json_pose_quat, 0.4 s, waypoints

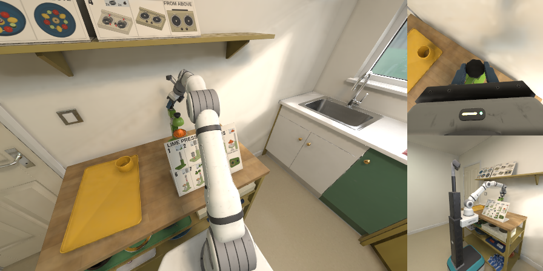R 816 -72 317, 46 36 -81, 62 -79 1, 41. Base. Camera -2 111 726, 69 -35 -63, -46 -89 0
{"arm": {"position": [0.816, -0.072, 0.317], "rotation": [0.098, -0.899, -0.312, -0.291], "gripper": 0.041}, "base": [0.000, 0.000, 0.000]}

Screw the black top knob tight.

{"arm": {"position": [0.816, -0.072, 0.315], "rotation": [0.000, -0.953, 0.009, -0.303], "gripper": 0.037}}
